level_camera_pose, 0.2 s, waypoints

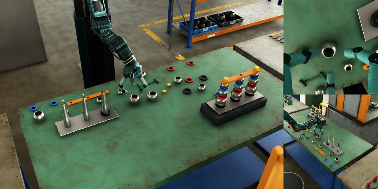R -46 893 1184, 0 100 1, -88 -1 48, 64, tips 0 -40 147, 35 20 147, -35 20 147. Base. Camera 1806, 0 62 79, 100 0 0
R489723546500600501412499548064t500500500i500500500m500500500 B500500500

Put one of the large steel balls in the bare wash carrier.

R490731548500600500412500548063
